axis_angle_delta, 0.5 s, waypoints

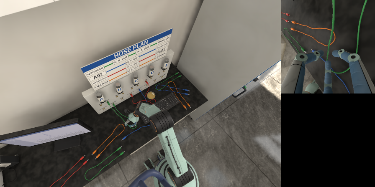R 462 97 75, -1 57 -82, 2 -82 -57, 28, tips 0 -22 147, 19 11 146, -19 11 147. Base. Camera 168 169 1216, 39 -26 -89, -54 -84 1

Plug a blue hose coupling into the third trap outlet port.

position: -5.6 6.4 -3.4; rotation: 0.79 0.12 0.60 18.2; thumb: 0.0 0.0 0.0; index: 0.0 0.0 0.0; middle: 0.0 0.0 0.0
base: 0.0 0.0 0.0
